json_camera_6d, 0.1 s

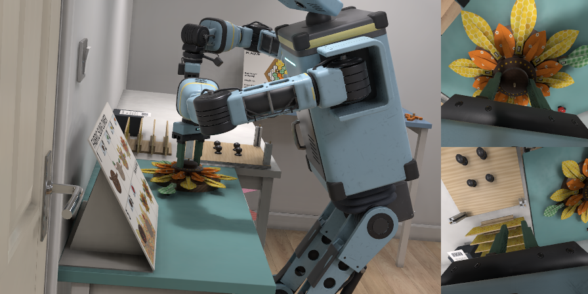R -104 -159 2350, -11 97 23, 7 23 -97, 28. L -94 46 2098, -11 97 23, -71 8 -70, 55. Base. Camera 587, 11 -97 -22
{"right": {"position": [-0.104, -0.159, 2.350], "rotation": [0.992, 0.089, 0.091, 0.068, 0.233, -0.970], "gripper": 0.028}, "left": {"position": [-0.094, 0.046, 2.098], "rotation": [0.695, 0.239, -0.678, -0.711, 0.083, -0.699], "gripper": 0.055}, "base": [0.000, 0.000, 0.000]}

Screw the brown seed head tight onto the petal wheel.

{"right": {"position": [-0.104, -0.159, 2.351], "rotation": [0.992, 0.089, 0.091, 0.068, 0.233, -0.970], "gripper": 0.028}, "left": {"position": [-0.094, 0.045, 2.098], "rotation": [0.280, 0.253, -0.926, -0.954, -0.037, -0.299], "gripper": 0.045}, "base": [0.000, 0.000, 0.000]}
